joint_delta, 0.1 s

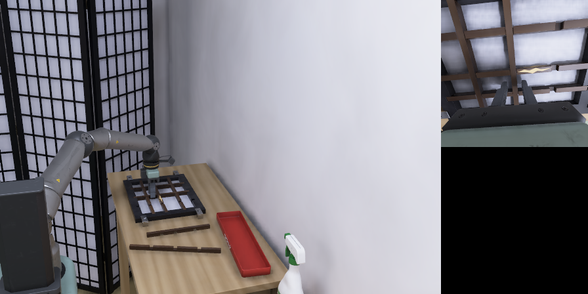R joints 21 68 -45 56 44 70 31, 566 -444 27, -1 0 -100, -100 0 1, 30. Torso joints 484. Camera -1236 -128 938, 88 -30 -36, -32 -95 3

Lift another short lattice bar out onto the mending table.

R500504505507503486495500
